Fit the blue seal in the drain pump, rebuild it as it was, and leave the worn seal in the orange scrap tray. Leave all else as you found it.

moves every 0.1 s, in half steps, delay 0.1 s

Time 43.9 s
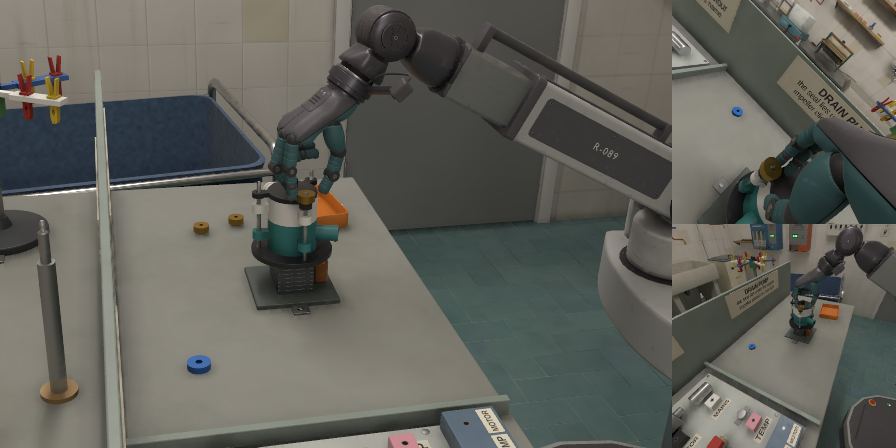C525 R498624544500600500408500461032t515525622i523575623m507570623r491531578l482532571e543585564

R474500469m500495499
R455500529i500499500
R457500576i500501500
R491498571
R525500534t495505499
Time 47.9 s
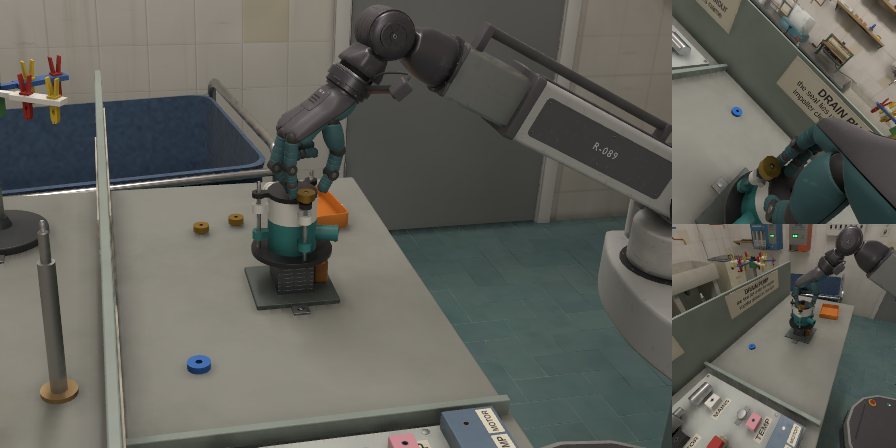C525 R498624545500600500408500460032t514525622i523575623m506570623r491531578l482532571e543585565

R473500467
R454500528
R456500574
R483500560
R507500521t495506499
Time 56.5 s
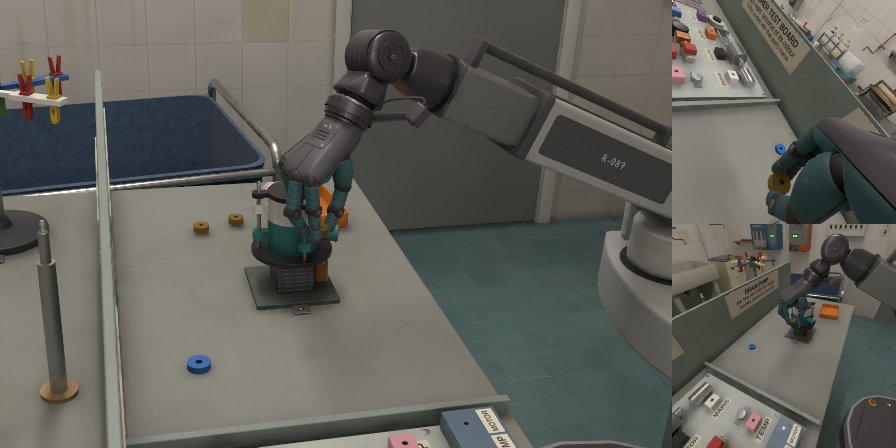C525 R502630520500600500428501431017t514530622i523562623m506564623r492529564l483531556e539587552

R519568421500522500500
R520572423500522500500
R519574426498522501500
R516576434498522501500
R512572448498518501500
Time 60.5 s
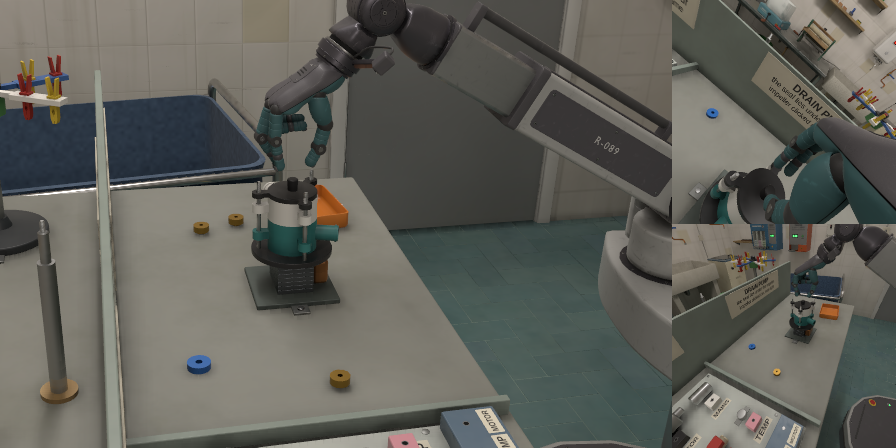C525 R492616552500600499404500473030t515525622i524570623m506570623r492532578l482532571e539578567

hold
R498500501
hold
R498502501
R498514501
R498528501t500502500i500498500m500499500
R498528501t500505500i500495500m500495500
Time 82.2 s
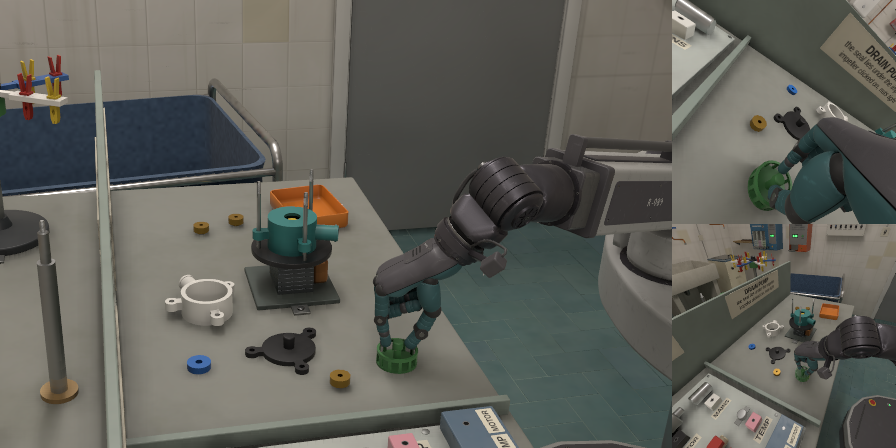C525 R528658505500600500400500508000t515535622i516567622m507533571r492528565l483531557e574613524

Rm500501505r499502509l499501507
Ri500500501m499502510l500500507
Ri500499500r500501504l500502507
R498496501t500495500i500502500m499502506r500502504l500501506
R497480504t500492500i500506500m500501503r500501503l500501502
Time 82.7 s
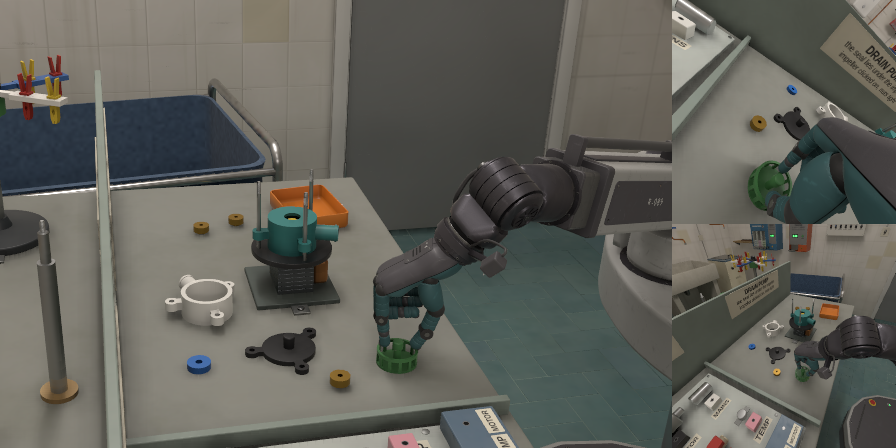C525 R528658505500600500400500508007t515529622i515568623m506535583r492530575l482531566e574613523

R496462505500496500500t500489500i500510500m500501503l500501502
R485444518500490500500t500488500i500512500r500500501l500501502
R473430533500482500500t500488500i500512500m500501502
R462424551500478500500t500488500i500512499
R454426562500476500500t500488500i500511499l500500501
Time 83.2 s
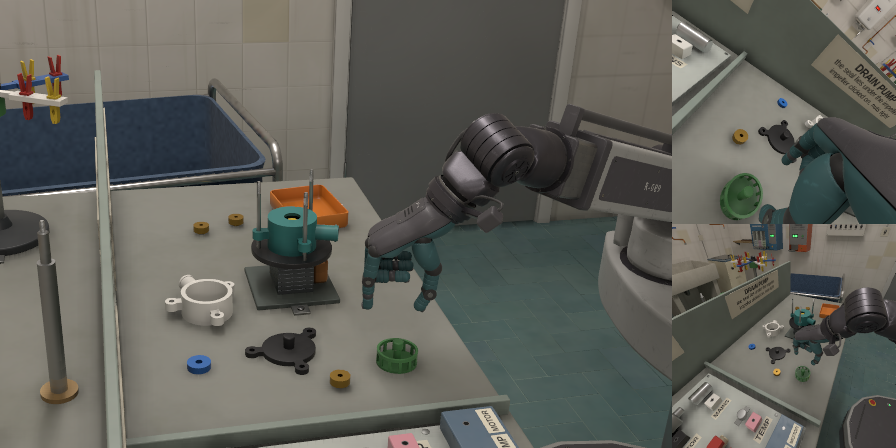C525 R525644510500600500400500498031t515513622i515583623m506536586r492531578l482533570e571604528

R448430567500474500500t500488500i500511498l500500501
R445432571500474500500t500490500i500509498
R443438575500474500500i500505499
R441442576501474502500
R438448577499476503500
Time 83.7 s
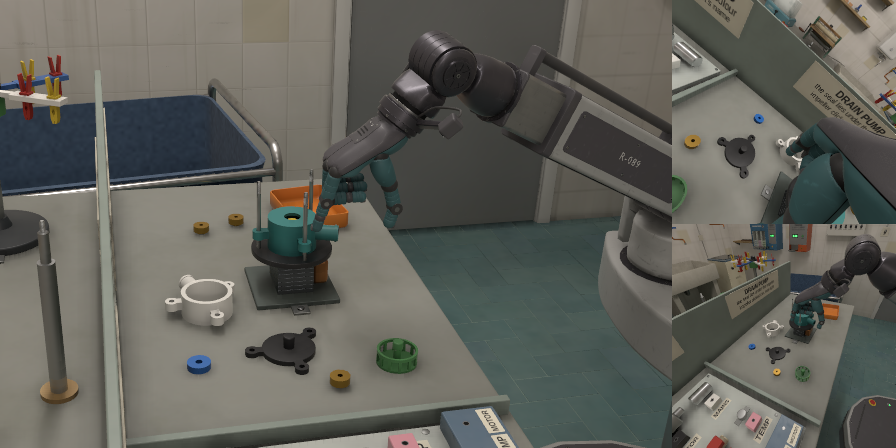C525 R511626528501600500403501474052t515499622i515596621m506536587r492531578l482532570e557588547

R437454580498476501500
R438466579500476500500
R444480576500478500500
R453502560500482500500
R467524543501486502500
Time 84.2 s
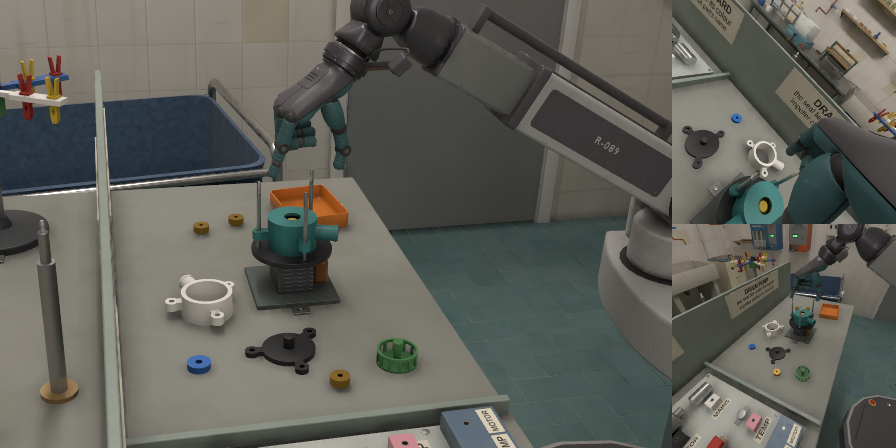C525 R495617549500600499411500454053t515498622i515596621m506536587r492531578l482532570e540578568

R481550524501490502500
R493564508500494500500
R496562502
R498546501
R500526500
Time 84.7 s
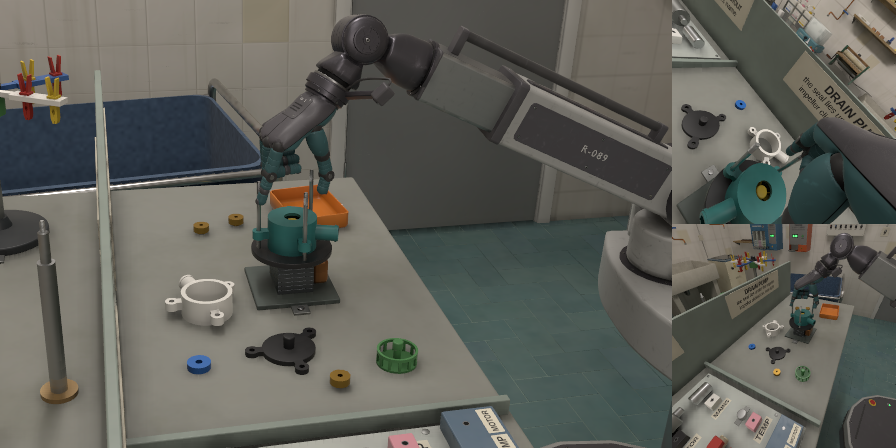C525 R491630553500600500415500448053t515498622i515596621m506536587r492531578l482532570e535589574

hold
hold
hold
R499516503
R497532504t500501500i500498500
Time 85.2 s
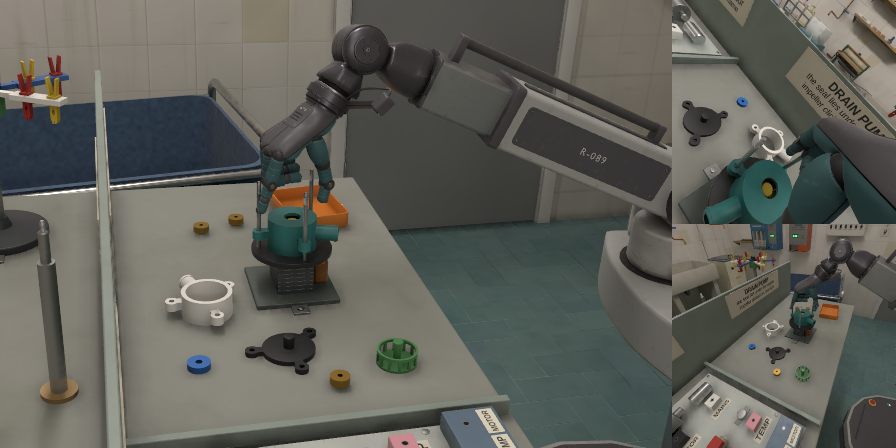C525 R492632553500600500415500448053t515498622i515596621m506536587r492531578l482532570e536591574

R497532504t500505500i500495501
R498524501t501508500i500492502
R500514500t501511500i500494501
Rt500510500i500494501
Rt500502500
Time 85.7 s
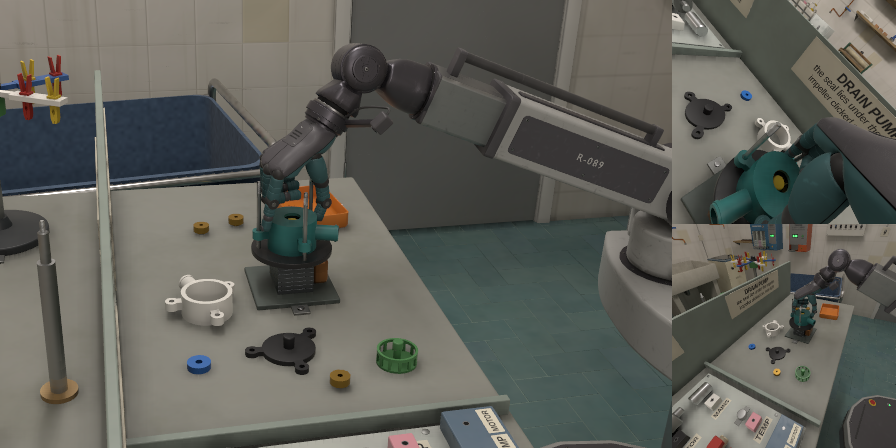C525 R492639553500600500415500448041t515506622i515589622m506536587r492531578l482532570e536597574

Rt500501500i500494501
Rt501512499i501483501m500498496r500499496l501499497
Rt501524497i501474499
Rt502527497i502473499m500498496r500499496l502499496
Rt501529495i502472498m500498496r500499496l502500496
R499500503t501531495i502471498m500498496r500499496l502500496
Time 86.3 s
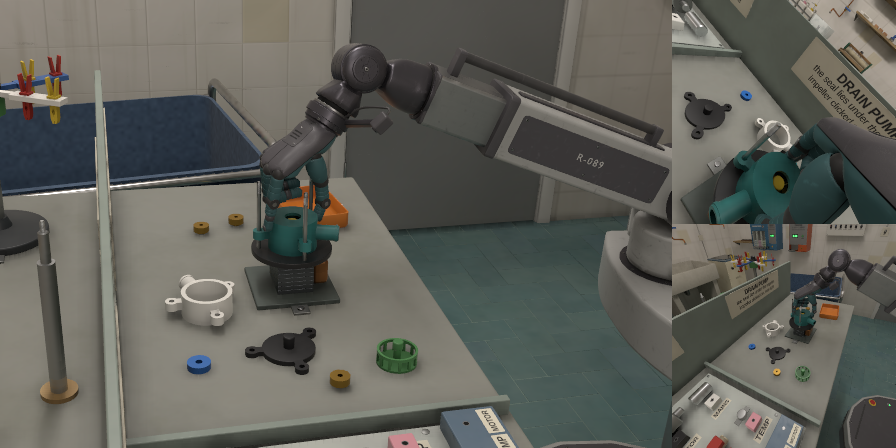C525 R492639553500600500415500448038t516507622i515585623m506535583r492530575l482531567e536597574

Rm500499496r500499496l501499496
Rt501530495i503470498m500499496r500499496l500499496
Rm501499496r500499496l500499496
R498498501m501499496r500499496
R498482501m500499496r500499496l501500497
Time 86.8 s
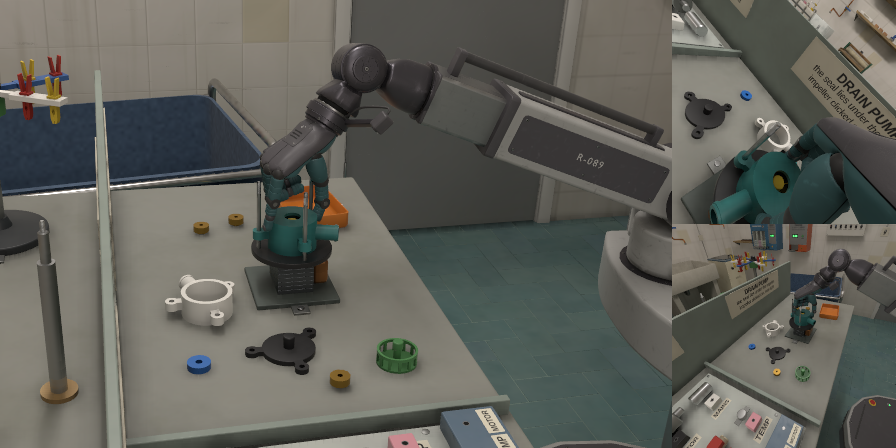C525 R492639553500600500415500448036t515508622i515586623m507532577r492529570l483530560e536597574

R498464501
R499448503m500500497r500500497
R499438503
R499432503
R498432501m500501498r500501498l500501500
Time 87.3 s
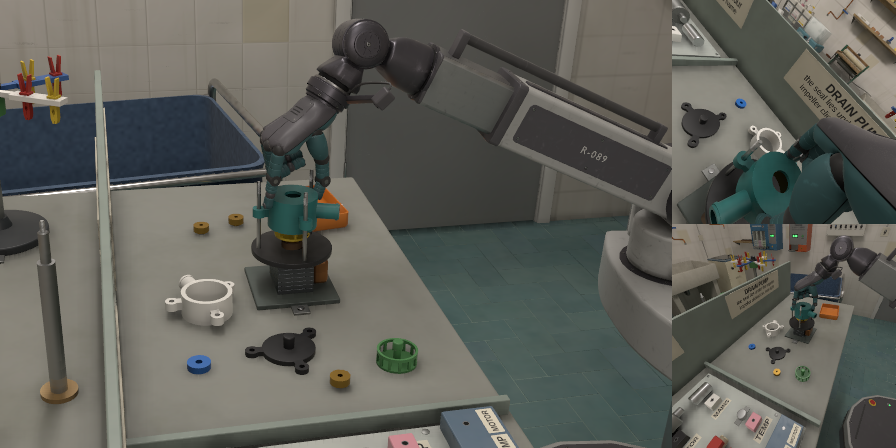C525 R492628553500600500415500448036t515508622i516586623m507532572r492528566l484530557e536588574

R496432502
R493434504
R481444511r499500497
R464458517
R441480525
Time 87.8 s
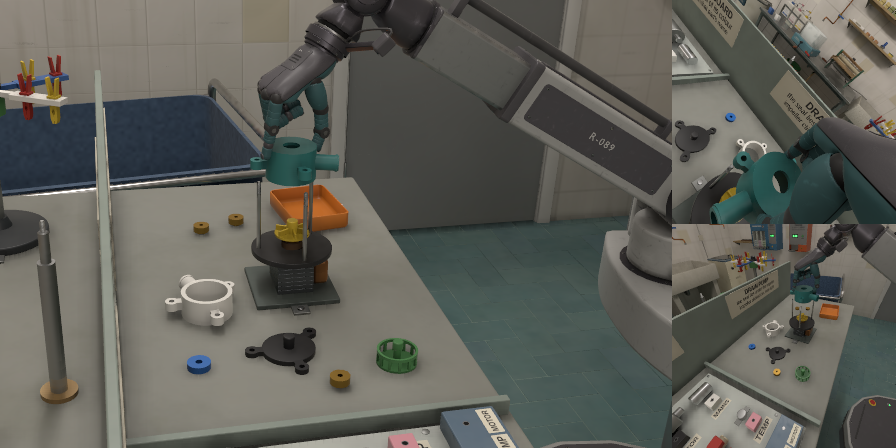C525 R490611554500600500415500448036t515508622i516586623m507533570r492529565l483531556e533573574

R422504533
R414530538
R414548538
R419562535t503529495
R427572533
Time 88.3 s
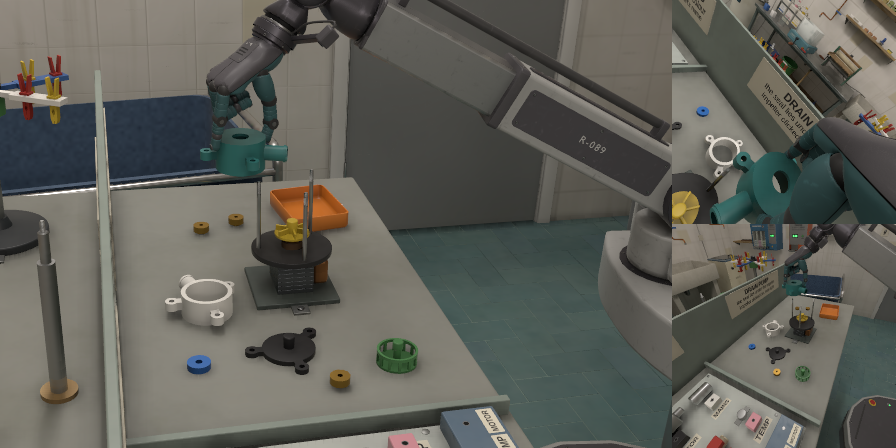C525 R470614562501600500415500448036t514508622i516586623m507533570r492528564l483531556e514574581

R437584530
R443590524
R454596520
R466598516
R478592510
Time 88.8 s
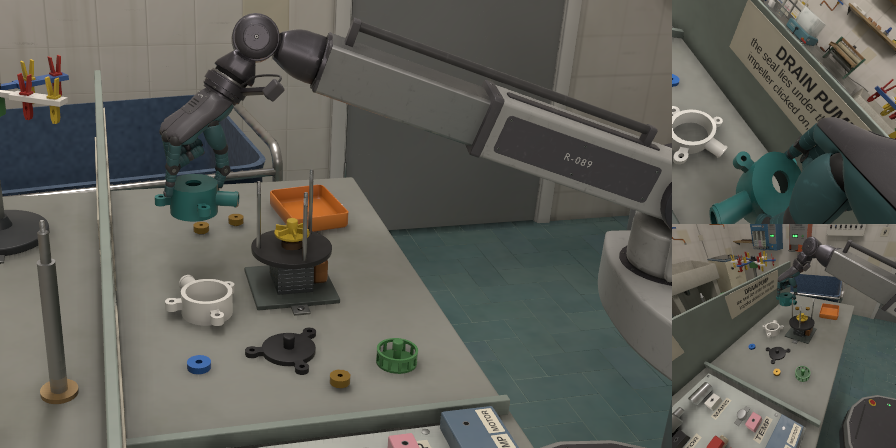C525 R454637569501600499415500448036t515508622i516586623m507533570r492528564l483531556e499593587

R487576505
R495554503
R499536503t503523497i501477500r500500499
R501518502t501508500i500492501
R500508500t499500500i500501500r500500499l499500500
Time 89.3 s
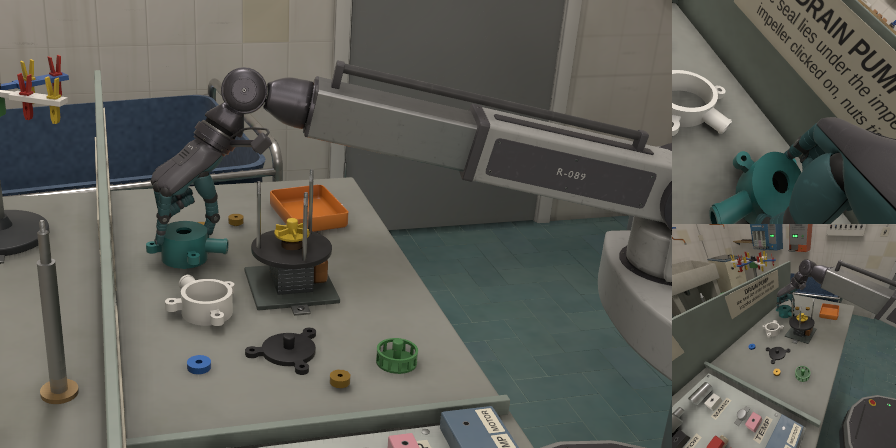C525 R450655570500600500415500448036t515507622i516586623m507533570r492528564l483531556e496609589

Rt499500500r499500500l499500500
Ri500502500r499500500l501500500
Rt500501500i500501500r500501500l501500500
Rt500498500i500503500r501500500
Rt500494500i500507499m500500505r500500503l500500502
R500498500t500491500i500509498m500501510r500501507l500500508
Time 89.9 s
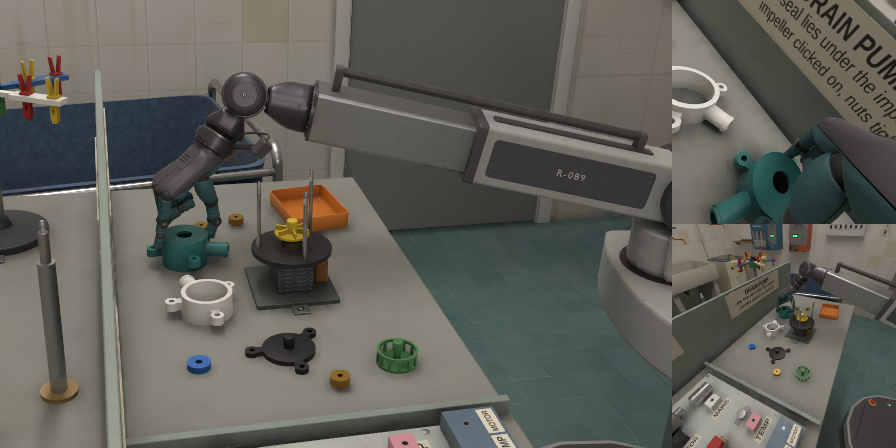C525 R450656570500600500415500448041t515505622i516589622m507533570r492529565l483531556e496610588

Rt501494500i500506499m500502511l500500510
Rt500498499m499503510r500501504l500501510
Rm499503507r500501503
Rm499502505r500501503l499501504
R499498503t500501500i499498500m500501503r499501505l500501505
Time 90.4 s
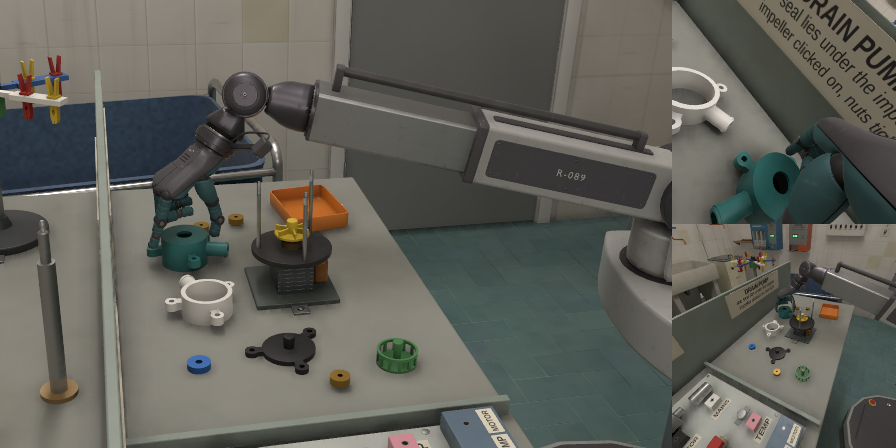C525 R451656570500600500415500448053t515498622i516596621m506535584r492530573l482531566e496610588

R501486502t500505500i499495501
R504474500500502500500t500508500i499492501
R519464492500506500500t500510500i500493501
R537458484500510500500t500511500i500492501
R557452476500514500500t500509500i500492501
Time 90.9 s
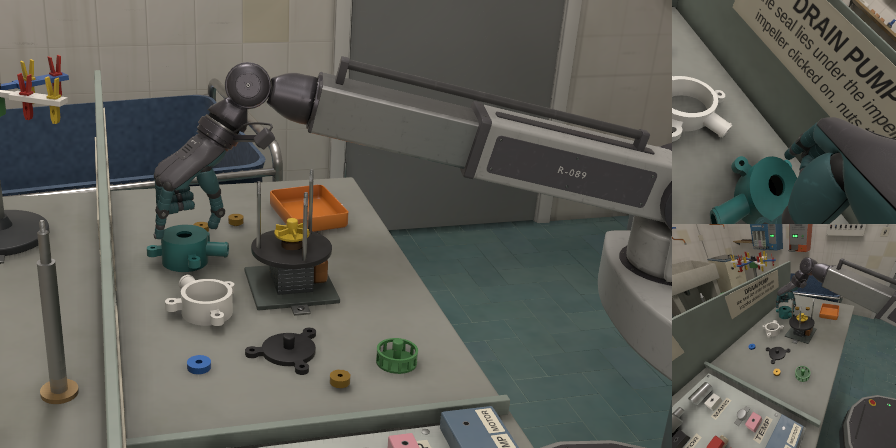C525 R452651570500600500414500450042t515505622i515589622m506536586r491531579l482532571e498606587

R571448471500516500500t500507500i500490501
R579448466500516500500t500505500i500490500
R581450465501518497500t500504500i500493500
R584452466501518497500t500505500i500495500
R582456467500516500500t500506500i500496500
